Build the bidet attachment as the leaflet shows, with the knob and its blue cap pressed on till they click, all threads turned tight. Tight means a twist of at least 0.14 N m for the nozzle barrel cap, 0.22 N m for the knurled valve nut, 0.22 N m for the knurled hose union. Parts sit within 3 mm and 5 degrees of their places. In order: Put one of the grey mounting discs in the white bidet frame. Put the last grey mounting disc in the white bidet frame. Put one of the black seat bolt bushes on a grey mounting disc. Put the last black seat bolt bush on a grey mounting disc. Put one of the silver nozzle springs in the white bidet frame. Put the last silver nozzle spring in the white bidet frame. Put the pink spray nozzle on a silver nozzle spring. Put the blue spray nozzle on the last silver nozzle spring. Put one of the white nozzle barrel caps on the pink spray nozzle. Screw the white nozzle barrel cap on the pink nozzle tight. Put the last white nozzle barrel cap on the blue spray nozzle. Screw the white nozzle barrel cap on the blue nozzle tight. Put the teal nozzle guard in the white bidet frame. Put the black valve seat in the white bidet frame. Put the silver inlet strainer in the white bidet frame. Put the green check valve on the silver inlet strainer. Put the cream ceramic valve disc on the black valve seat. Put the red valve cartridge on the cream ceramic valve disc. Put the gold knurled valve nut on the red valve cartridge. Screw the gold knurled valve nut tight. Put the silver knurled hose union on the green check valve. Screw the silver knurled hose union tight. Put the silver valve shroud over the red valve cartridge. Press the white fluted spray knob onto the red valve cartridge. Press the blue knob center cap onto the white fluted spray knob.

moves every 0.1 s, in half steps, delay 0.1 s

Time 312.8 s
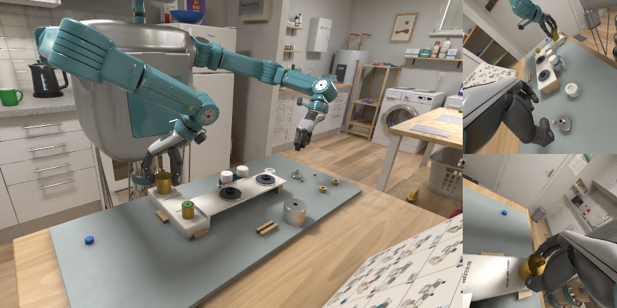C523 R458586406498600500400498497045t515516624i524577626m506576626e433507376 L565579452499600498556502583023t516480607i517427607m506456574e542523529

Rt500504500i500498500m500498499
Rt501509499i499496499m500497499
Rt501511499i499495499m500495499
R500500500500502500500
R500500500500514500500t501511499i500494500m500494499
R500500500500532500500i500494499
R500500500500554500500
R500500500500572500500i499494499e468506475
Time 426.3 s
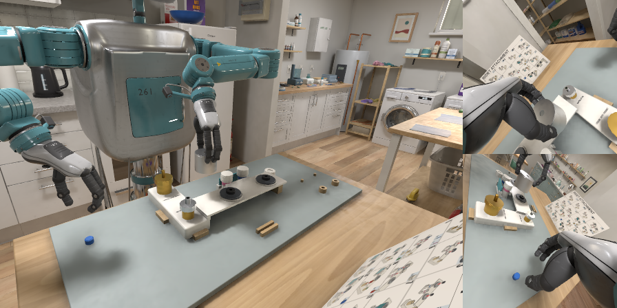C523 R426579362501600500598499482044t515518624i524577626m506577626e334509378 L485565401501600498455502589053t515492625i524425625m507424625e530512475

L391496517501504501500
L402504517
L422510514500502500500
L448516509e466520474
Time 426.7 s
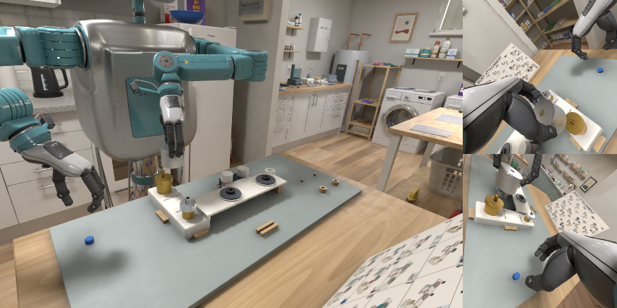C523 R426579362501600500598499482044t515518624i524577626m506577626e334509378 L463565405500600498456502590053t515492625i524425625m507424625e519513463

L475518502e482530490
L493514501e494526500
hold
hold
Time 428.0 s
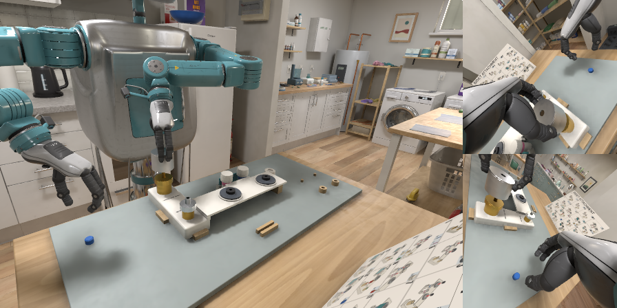C523 R426579362501600500598499482044t515518624i524577626m506577626e334509378 L458568406500600498457502590053t515492625i524425625m507424625e514519460

L500510500
L500510500e500514503
L500512500e497520503
L500512500e497518503
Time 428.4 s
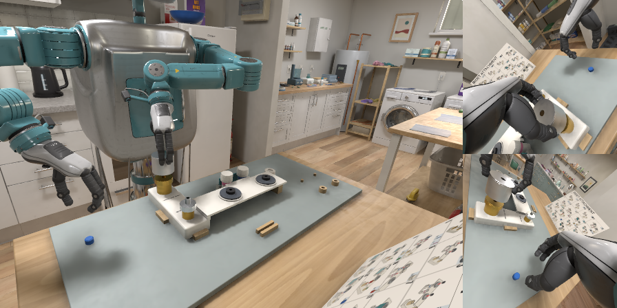C523 R426579362501600500598499482044t515518624i524577626m506577626e334509378 L458570405500600498457502590053t515492625i524425625m507424625e514520460

L500510500e500512503
L500512500e499512501
L500512500e497514503
L500510500e497514503
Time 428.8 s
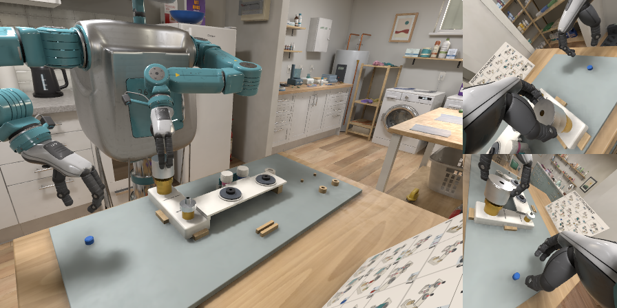C523 R426579362501600500598499482044t515518624i524577626m506577626e334509378 L458573405500600498457502590053t515492625i524425625m507424625e513524461

L500510500e497516503
L500508500e497518503
L500508500e499518504
L500510500e497516506
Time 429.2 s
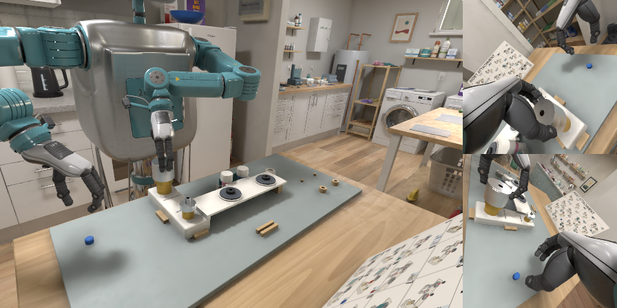C523 R426579362501600500598499482044t515518624i524577626m506577626e334509378 L458575405501600498457502590053t515492625i524425625m507424625e513527461

L500510500e499514504
L500510500e497514503
L501512501e499514504
L500510500e497512506
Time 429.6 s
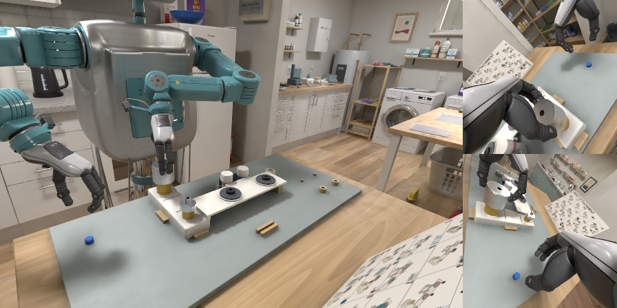C523 R426579362501600500598499482044t515518624i524577626m506577626e334509378 L458577405500600498457502590053t515492625i524425625m507424625e512531462

L500512500e496514504
L500512500e497514503
L500510500t502488499i499505500e496516504
L500508500e494518506
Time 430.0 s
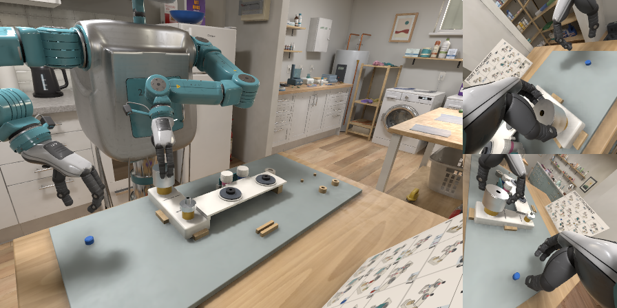C523 R426579362501600500598499482044t515518624i524577626m506577626e334509378 L458580405500600498457502590053t515492625i524424625m507424625e512534463

L500508500e494516506
L500510500e496514504
L500510500e496514504
L500512500e496514504
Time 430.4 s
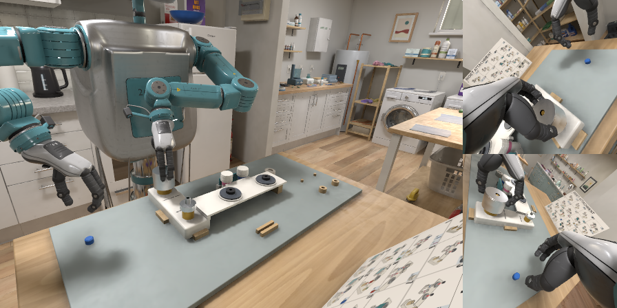C523 R426579362501600500598499482044t515518624i524577626m506577626e334509378 L458582405501600498457502590053t516491624i524424626m507423625e511537465

L500512500t499488499
L499512501
L500510500
L500510500
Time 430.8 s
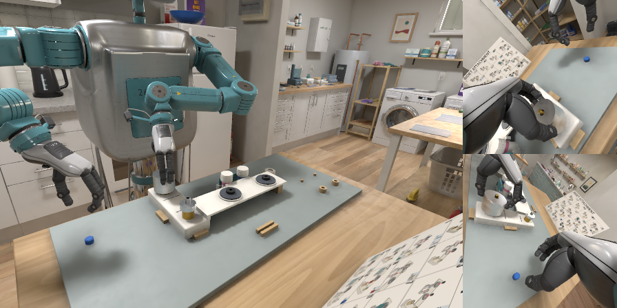C523 R426579362501600500598499482044t515518624i524577626m506577626e334509378 L458585405500600498457502590053t515491624i524424626m507423625e511539466

L500508500
L500506500
hold
hold
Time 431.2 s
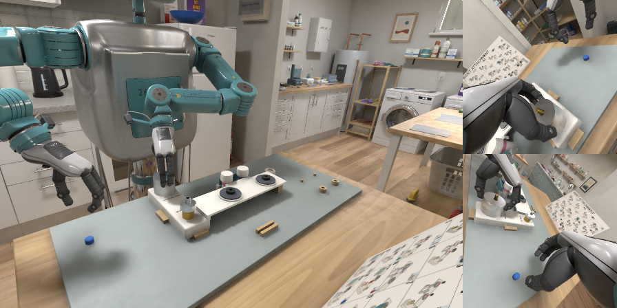C523 R426579362501600500598499482044t515518624i524577626m506577626e334509378 L458586405500600498457502590053t515491624i524424626m507423625e511540466

hold
Lt500494500i500503500m500503500
Lt500501500i500501500m500501500
Li500499500m500499500
Lt500502500i500498500m500498500
Lt500502500i500497500m500497500
Lt500502500i500497500m500497500
Lt500505500i500490500m500491500
Lt500503500
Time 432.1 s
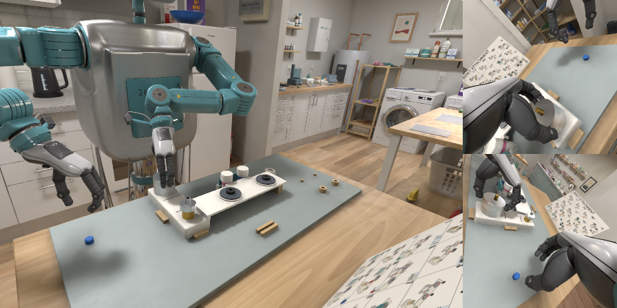C523 R426579362501600500598499482044t515518624i524577626m506577626e334509378 L458586405500600498457502590059t515494624i524421626m507420626e511540466

Lt500499500
Li500498499
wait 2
L500498500
L500496500
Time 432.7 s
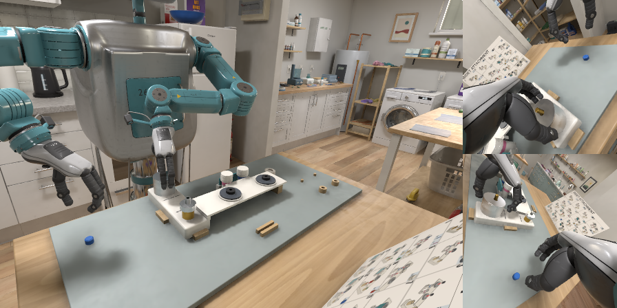C523 R426579362501600500598499482044t515518624i524577626m506577626e334509378 L458586405500600498457502590067t515495624i524412625m507412626e511540466

L500486500
L500474500
L506460503
L513446507
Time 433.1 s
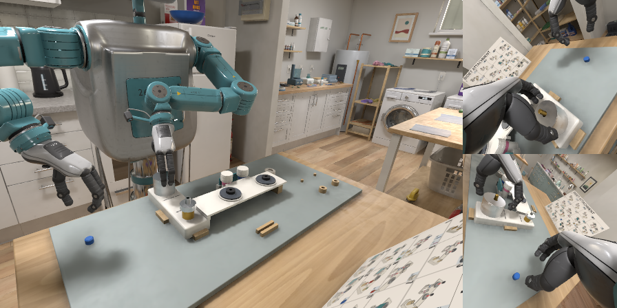C523 R426579362501600500598499482044t515518624i524577626m506577626e334509378 L458583405500600498457502590067t515495624i524412625m507412626e511539465

L532450519
L563472536501498499500e555480539
L583490548e568484562
L588498551500498500500e570490577
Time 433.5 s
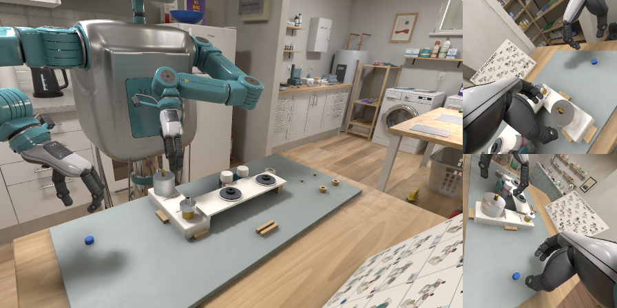C523 R425579362502600500598498482044t515518624i524577626m506577626e334509378 L466574410501600498456502590067t515495624i524412625m507412626e518535469

L588502551500496500500e565492584
L588506551
L588508551
L588510551500498500500
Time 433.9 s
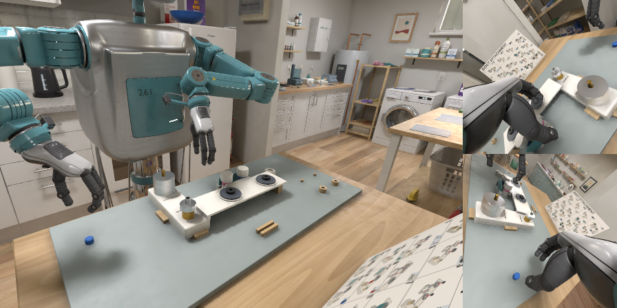C523 R426579362501600500598499482044t515518624i524577626m506577626e334509378 L485574421501600498454502589067t515495624i524412625m507412626e532533488

L587510549500496500500
L587512549e527478602
L587516549e520474604
L588518551500498500500e510474599
